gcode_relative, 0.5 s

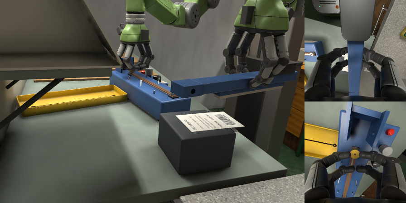R 519 -20 79, -1 3 -100, -97 -23 0, 16, tips 18 -16 130, 18 16 129, -18 8 127, -18 -8 127. L 483 396 160, 0 0 -100, 1 100 0, 29, tips 18 22 146, 18 -23 146, -18 -23 146, -18 22 146. Base. Camera 926 731 292, -50 -79 -35, -85 52 5

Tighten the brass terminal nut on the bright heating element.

T1 G91 G1 X8.9 Y-0.6 Z0.0 A0.0 B-0.1 C-26.9 S19.4
T1 M100 (thumb) 0.0 -5.7 2.0
T1 M100 (index) 0.0 4.5 1.2
T1 M100 (middle) 0.0 0.7 -1.0
T1 M100 (ring) 0.0 -0.7 -1.0
T2 G91 G1 X0.0 Y0.0 Z0.0 A0.0 B0.0 C0.0 S14.2
